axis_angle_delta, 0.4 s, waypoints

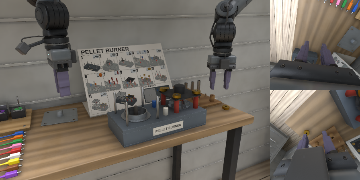R 239 -312 118, 0 -1 -100, 46 89 -1, 44. L 258 279 187, 0 0 -100, 99 12 0, 36. Base. Camera -367 312 373, 88 -37 -31, -40 -92 -3

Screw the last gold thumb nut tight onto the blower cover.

right position: 0.6 -5.8 -4.5; rotation: 0.00 -0.01 1.00 29.0
left position: -0.1 0.0 0.0
base: 0.0 0.0 0.0
